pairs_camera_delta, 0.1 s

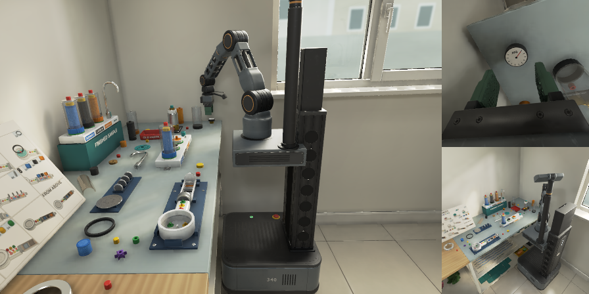R -71 -215 1617, 4 94 35, -11 35 -93, 58. Base. Camera 427, -4 -94 -35

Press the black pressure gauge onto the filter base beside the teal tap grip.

position x=+0 y=+8 z=+2 rotation rx=+0.0 ry=+0.5 rz=+0.2 | base forward=+0 left=+0 turn_left=+0.0
